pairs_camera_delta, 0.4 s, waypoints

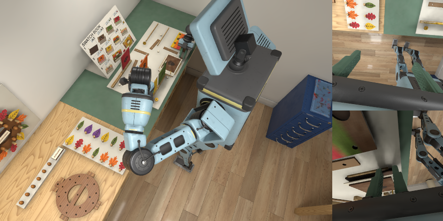R 120 -406 1661, -28 80 53, 90 40 -14, 21. L -105 -33 1010, -6 45 89, 55 -73 40, 110. Base. Camera 2120, 6 -45 -89

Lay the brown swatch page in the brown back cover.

R: position x=+0 y=+0 z=+0 grip=-20 | L: position x=+0 y=+0 z=+0 | base forward=+0 left=+0 turn_left=+0.0
